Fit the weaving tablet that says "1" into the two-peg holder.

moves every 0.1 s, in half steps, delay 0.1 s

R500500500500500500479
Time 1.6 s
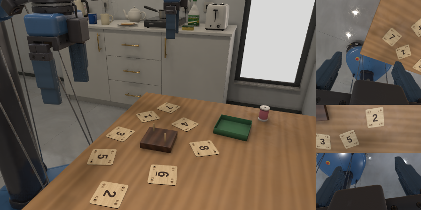C526 R461543355500600500483500401094e399507400 L513537462500600500483500401094e443500495

R503502507500496500500
R509506518500492500500
R515514535500488500500
R524524555500484500500
R533530573500484500500
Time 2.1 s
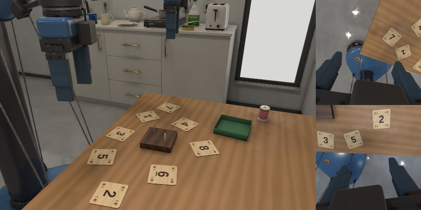C526 R464545361500600500490500400073e398507401 L513538462500600500483500401094e443500495

R538534584500482500500
R540538587502482499500
R541540589502480499500
R542538591502480499500
R542538591502480499500
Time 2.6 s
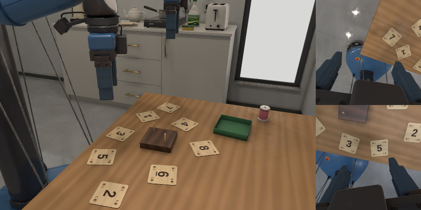C526 R474555384499600500508500400073e398508403 L513538462500600500483500401094e443500495

R544538590502480499500
R543538588501480497500
R541540589501480497500
R541542589502480499500
R539548581502482499500
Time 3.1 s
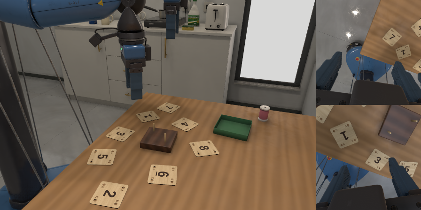C526 R486566408500600499527500404073e405507405 L513538462500600500483500401094e443500495

R533560568502484499500
R524564550502484499500
R515560531502486499500
R507548514502492499500
R504532505
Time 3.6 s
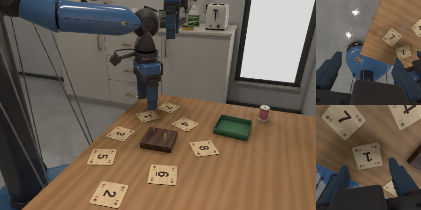C526 R493583422499600500541500409073e416504409 L513538462500600500483500401094e443500495

R500516500
R500506500
hold
hold
R500500500
R500508500
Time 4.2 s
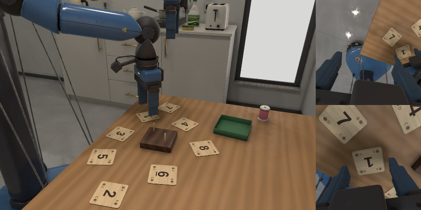C526 R493586423500600500541500409073e418504409 L513538462500600500483500401094e443500495

R499516498
R502520499500498500500
R502522499
R500520500
R500516500
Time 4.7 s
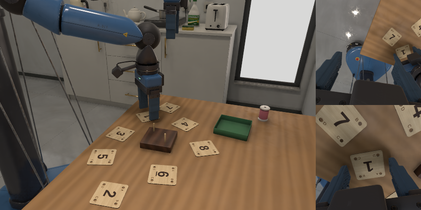C526 R493590423500600500542500409073e420503410 L513538462500600500483500401094e443500495

R500510500
R500506500
hold
R500504500500500500500
hold
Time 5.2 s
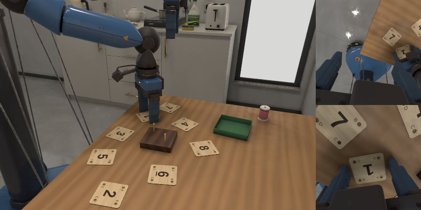C526 R493593423500600500542500409073e421503410 L513537462500600500483500401094e443500495

hold
R500504500500500500460
R500504500500500500460
R500504500500500500460
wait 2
R498506501501500502460
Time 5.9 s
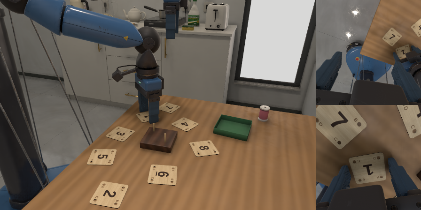C526 R493592423500600500542500409063e421503410 L513538462500600500483500401094e443500495

R498504501500500500490
R497504499500500500490
R497498499500500500490
R497486499
R502464499500506500500
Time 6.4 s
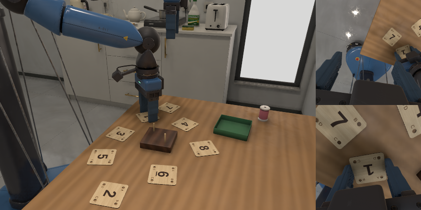C526 R493592423500600500542500409059e420503410 L513538462500600500483500401094e443500495

R500444496501516502500
R505438478501524502500
R514444446500530500500
R521462419500534500500
R523484406500536500500
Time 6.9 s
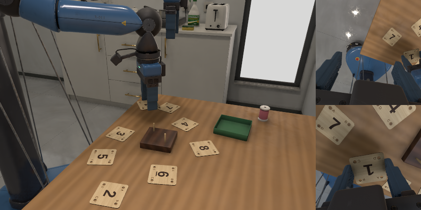C526 R495579417500600500526500403059e417504408 L513537462500600500483500401094e443500495

R525498405498536501500
R523502411498536501500
R520504426498536501500
R515510444499534498500
R510514462499530498500
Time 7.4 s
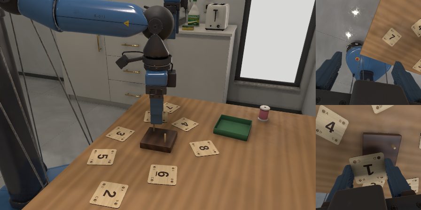C526 R501578393499600501492500400059e423502401 L513538462500600500483500401094e443500495

R506512479500526500500
R501508493500518500500
R500506500
hold
hold
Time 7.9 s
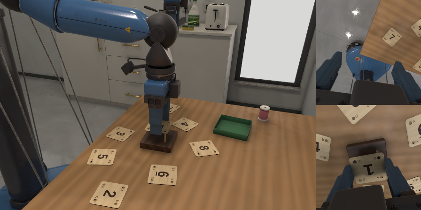C526 R502581387500600501472501404059e426501399 L513538462500600500483500401094e443500495

hold
R500500500
R501502497
R501504497
R500506500
R501512502
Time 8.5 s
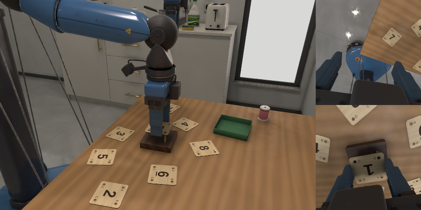C526 R502582387500600501472501404059e427500399 L513538462500600500483500401094e443500495

R500516500
R498518501
R498518501
R500516500
R500512500
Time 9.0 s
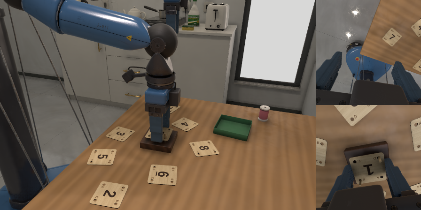C526 R502586387500600501472500404059e428500399 L513538462500600500483500401094e443500495

R500506500
R500502500
hold
hold
R500500500500500500517
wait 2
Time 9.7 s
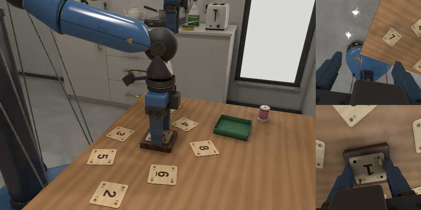C526 R503588387500600501472501404059e429499399 L513538462500600500483500401094e443500495

hold
R498498501
R498490501
R500478500
R500462500
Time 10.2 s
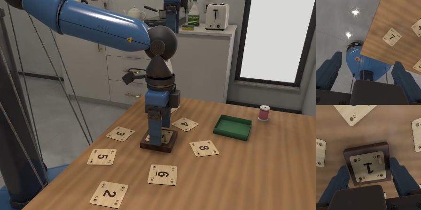C526 R502586387500600501472501404076e429500399 L513538462500600500483500401094e443500495

R498446501
R498430501
R500420500
R499426498
R499438498
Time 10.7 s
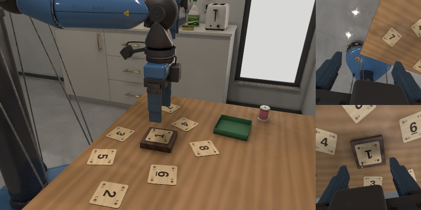C526 R502569387501600500472501404076e424502400 L513538462500600500483500401094e443500495

R500456500
R500472500
hold
R500496500
hold
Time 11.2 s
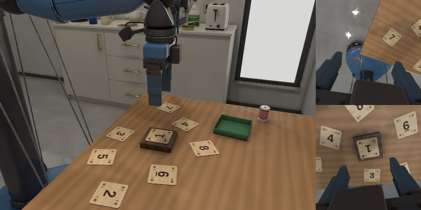C526 R502560387500600500472501404076e423502400 L513538462500600500483500401094e443500495

hold
hold
hold
hold
hold
